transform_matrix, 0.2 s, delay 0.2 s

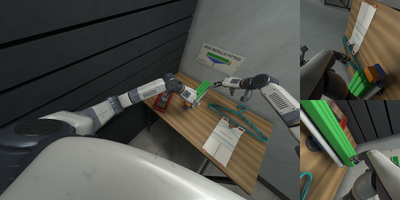R 732 -268 190, 38 -15 -91, 35 93 0, 96, tips 15 -12 123, 24 106 124, 6 107 125, -10 40 66, -22 39 60. L 566 -62 188, 60 -22 -77, 38 92 4, 96, tips 15 13 123, 24 -106 124, 6 -107 125, -10 -40 66, -22 -39 60. Base. Camera 117 28 708, 54 22 -81, 37 -93 0
right matrix: -0.852 0.355 0.384 0.732 0.323 0.935 -0.147 -0.268 -0.412 -0.002 -0.911 0.190; gripper: 0.096; thumb: 0.015 -0.012 0.123; index: 0.024 0.106 0.124; middle: 0.006 0.107 0.125; ring: -0.010 0.040 0.066; little: -0.022 0.039 0.060
left matrix: -0.705 0.382 0.597 0.566 0.318 0.923 -0.216 -0.062 -0.634 0.038 -0.772 0.188; gripper: 0.096; thumb: 0.015 0.013 0.123; index: 0.024 -0.106 0.124; middle: 0.006 -0.107 0.125; ring: -0.010 -0.040 0.066; little: -0.022 -0.039 0.060
base: 0.000 0.000 0.000

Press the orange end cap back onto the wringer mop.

right matrix: -0.852 0.355 0.384 0.733 0.323 0.935 -0.148 -0.269 -0.411 -0.002 -0.911 0.190; middle: 0.006 0.106 0.125; little: -0.021 0.039 0.059
left matrix: -0.674 0.302 0.675 0.597 0.198 0.953 -0.228 -0.061 -0.712 -0.020 -0.702 0.245; index: 0.024 -0.106 0.125; ring: -0.010 -0.040 0.067; little: -0.021 -0.039 0.060
